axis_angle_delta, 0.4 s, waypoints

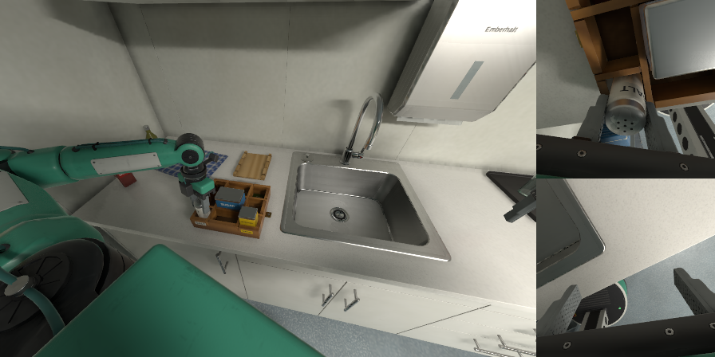R 611 -388 217, 0 0 -100, 0 -100 0, 110. L 346 422 87, -15 1 -99, -8 -100 0, 41. Base. Camera 127 41 558, 64 36 -68, 49 -87 0

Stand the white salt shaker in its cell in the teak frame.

right position: 0.0 -0.1 0.0; rotation: 0.52 0.86 -0.03 0.1
left position: -0.1 0.0 -1.3; rotation: -0.37 -0.91 -0.19 0.1; gripper: 0.1
base: 0.0 0.0 0.0
